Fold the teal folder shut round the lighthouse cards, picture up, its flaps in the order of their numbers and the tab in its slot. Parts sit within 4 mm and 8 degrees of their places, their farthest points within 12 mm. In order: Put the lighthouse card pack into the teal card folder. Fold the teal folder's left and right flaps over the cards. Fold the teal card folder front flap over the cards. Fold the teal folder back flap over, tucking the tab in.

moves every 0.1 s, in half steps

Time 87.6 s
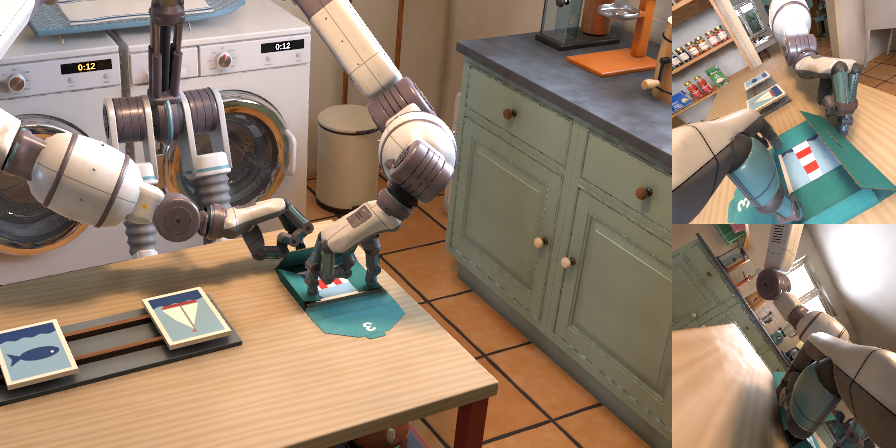C529 R489731640570571492566440546000t530555600i526558653m508554593e336654622 L508728612495599511592500539062t520499654i521386654m509446593e539692721

R497502500509492505500i500497499 L500512503
R493502502509488505500i500499500e536442470 Li501499500
R493504505506490505500 L500514503
R495508506505494504500i500501500 L500516503
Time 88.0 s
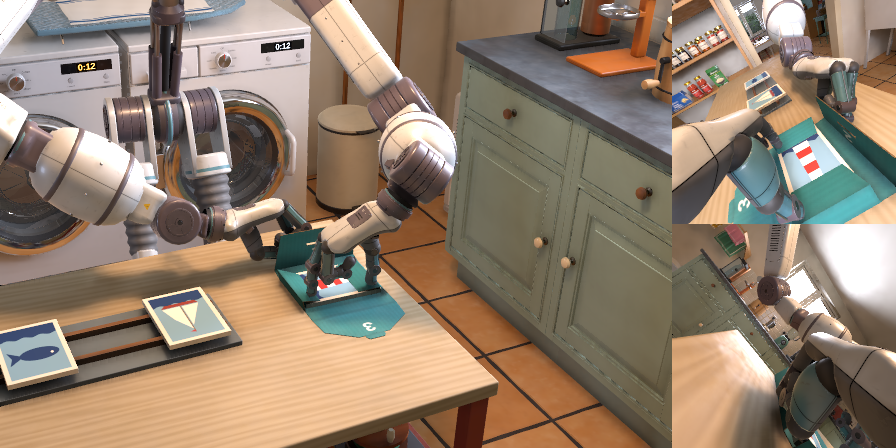C529 R488731641568573500565440547000t530554600i526559653m508554593e341646618 L508728611495599511592500539063t521499654i522385655m509446593e538691721

R496510505 Lt503501499
R497510503 L499518504
R500510503i500501500 Li500501500
R501508498
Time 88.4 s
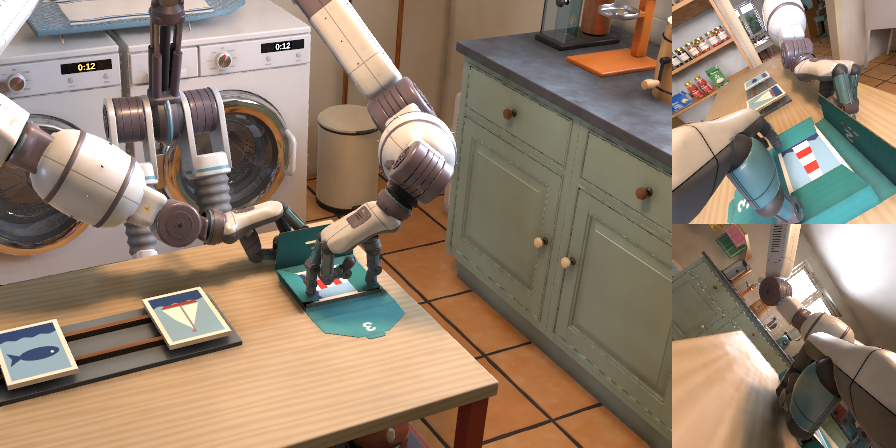C529 R487734642568574501565440547000t529554600i526559653m508554593e342646618 L508728611495599510592500539064t521500652i522384654m509446593e538692721

R503506497
Lt504500501
R503502497 Li500502501
Ri499502501
